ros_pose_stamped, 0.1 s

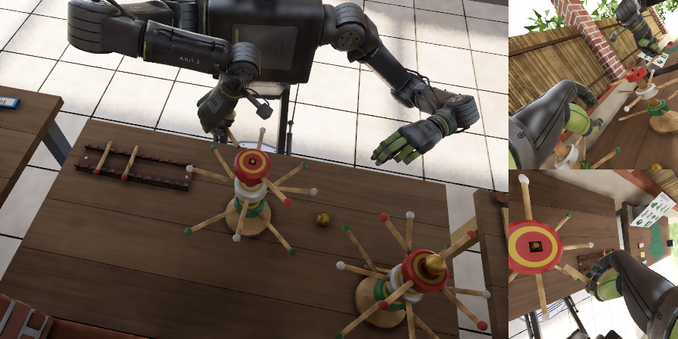R 304 -92 314, -36 16 -92, 49 -81 -33, 7, tips 15 35 125, 24 57 126, 6 57 125, -10 43 56, -22 42 51. L 394 288 332, 35 -59 -73, -42 60 -69, 30, tips 15 -25 125, 23 -69 125, 6 -69 125, -10 -40 66, -22 -39 59. Base. Camera 893 -44 1073, -52 3 -85, -2 100 5
right_pose: {position: {x: 0.3040, y: -0.0921, z: 0.3144}, orientation: {x: -0.938, y: -0.282, z: 0.152, w: 0.130}}
right_gripper: {position: 0.0073}
right_thumb: {thumb_x: 0.0150, thumb_y: 0.0349, thumb_z: 0.1245}
right_index: {index_x: 0.0238, index_y: 0.0571, index_z: 0.1256}
right_middle: {middle_x: 0.0059, middle_y: 0.0571, middle_z: 0.1251}
right_ring: {ring_x: -0.0101, ring_y: 0.0427, ring_z: 0.0556}
right_little: {little_x: -0.0220, little_y: 0.0421, little_z: 0.0505}
left_pose: {position: {x: 0.3940, y: 0.2881, z: 0.3318}, orientation: {x: -0.269, y: 0.889, z: -0.360, w: 0.087}}
left_gripper: {position: 0.0296}
left_thumb: {thumb_x: 0.0154, thumb_y: -0.0248, thumb_z: 0.1246}
left_index: {index_x: 0.0233, index_y: -0.0693, index_z: 0.1252}
left_middle: {middle_x: 0.0065, middle_y: -0.0695, middle_z: 0.1253}
left_ring: {ring_x: -0.0096, ring_y: -0.0403, ring_z: 0.0658}
left_little: {little_x: -0.0216, little_y: -0.0389, little_z: 0.0594}
base: {forward: 0.0000, left: 0.0000, turn_left: 0.000}

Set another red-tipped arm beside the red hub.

right_pose: {position: {x: 0.3083, y: -0.0884, z: 0.3115}, orientation: {x: -0.938, y: -0.283, z: 0.149, w: 0.133}}
right_gripper: {position: 0.0000}
right_thumb: {thumb_x: 0.0168, thumb_y: 0.0474, thumb_z: 0.1209}
right_index: {index_x: 0.0228, index_y: 0.0498, index_z: 0.1227}
right_middle: {middle_x: 0.0056, middle_y: 0.0509, middle_z: 0.1223}
right_ring: {ring_x: -0.0105, ring_y: 0.0421, ring_z: 0.0562}
right_little: {little_x: -0.0216, little_y: 0.0421, little_z: 0.0504}
left_pose: {position: {x: 0.3938, y: 0.2880, z: 0.3322}, orientation: {x: -0.269, y: 0.889, z: -0.360, w: 0.087}}
left_gripper: {position: 0.0295}
left_thumb: {thumb_x: 0.0155, thumb_y: -0.0246, thumb_z: 0.1246}
left_index: {index_x: 0.0236, index_y: -0.0691, index_z: 0.1256}
left_middle: {middle_x: 0.0064, middle_y: -0.0693, middle_z: 0.1254}
left_ring: {ring_x: -0.0097, ring_y: -0.0403, ring_z: 0.0662}
left_little: {little_x: -0.0214, little_y: -0.0390, little_z: 0.0594}
base: {forward: -0.0001, left: -0.0001, turn_left: 0.000}
